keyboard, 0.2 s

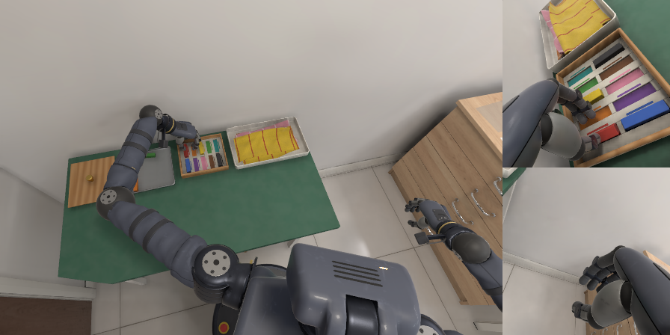R 552 812 267, 1 98 17, 5 -17 98, 25, tips 15 27 125, 21 67 125, 4 67 125, -12 67 121, -28 69 109. L -218 892 569, -9 100 -3, -95 -9 -31, 20, tips 15 -28 125, 23 -63 125, 6 -63 125, -10 -40 66, -22 -39 59. Base. Camera 924, 3 88 47, 100 -3 0

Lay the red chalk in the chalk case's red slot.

L> d1 w1 x14 thumb 0 -1 -1
